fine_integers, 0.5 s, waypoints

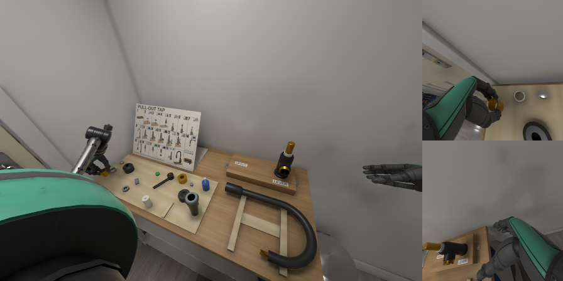R 624 -204 971, -8 86 -50, 91 -15 -40, 96, tips 15 -12 123, 21 106 124, 4 106 125, -13 107 122, -28 104 102. L 215 738 863, 8 -3 -100, 67 -73 7, 22, tips 16 -26 124, 24 -63 126, 6 -65 125, -10 -43 56, -22 -41 51. Base. Head 32 31. Camera 119 48 1340, 67 46 -59, 53 -84 -5
62353,-20416,97117,-17860,-12030,-5987,9600,1497,-1203,12306,2110,10565,12424,397,10633,12532,-1253,10668,12163,-2813,10436,10222,21457,73835,86319,28721,11217,917,2238,1560,-2635,12423,2398,-6295,12562,640,-6451,12488,-991,-4288,5559,-2165,-4147,5085,0,0,0,5662,5472

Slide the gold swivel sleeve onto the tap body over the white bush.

62365,-20435,97130,-17861,-12031,-5990,9600,1492,-1200,12307,2112,10562,12425,393,10631,12533,-1256,10665,12164,-2815,10434,10224,29998,62532,87433,29401,2525,2190,721,1659,-4386,11972,2227,-5363,12287,638,-5804,12289,-1005,-4320,5541,-2124,-4146,5081,-5,7,4,5658,5470
